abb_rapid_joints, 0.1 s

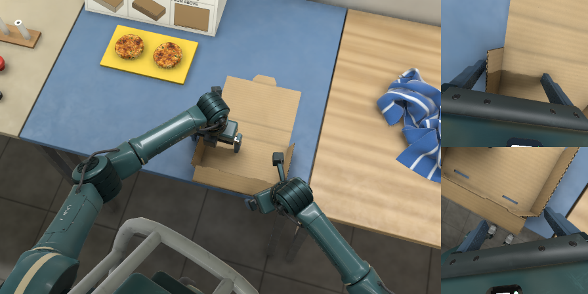R joints 35 31 -52 107 -138 81 15, 454 -88 39, 28 26 -92, 64 -76 -2, 108. L joints 59 10 -65 57 -128 87 40, 565 87 16, 4 2 -100, -2 -100 -2, 109. Torso joints 480. Base. Camera 67 -105 1184, 38 14 -91, 28 -96 -3
T_ROB_R: MoveAbsJ [34.6,31.0,-51.9,107.1,-137.7,81.0,14.7], vmax, fine, tool0;
T_ROB_R: g_MoveTo 108.0;
T_ROB_L: MoveAbsJ [59.2,9.9,-64.6,56.7,-128.1,87.0,39.6], vmax, fine, tool0;
T_ROB_L: g_MoveTo 109.0;
Set_torso [480.4];
Set_base [0.0,0.0,0.0];

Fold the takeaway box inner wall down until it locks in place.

T_ROB_R: MoveAbsJ [35.3,28.1,-52.5,105.4,-140.8,82.2,18.6], vmax, fine, tool0;
T_ROB_L: MoveAbsJ [59.0,8.4,-65.8,54.4,-129.3,86.5,40.1], vmax, fine, tool0;
T_ROB_L: g_MoveTo 83.0;
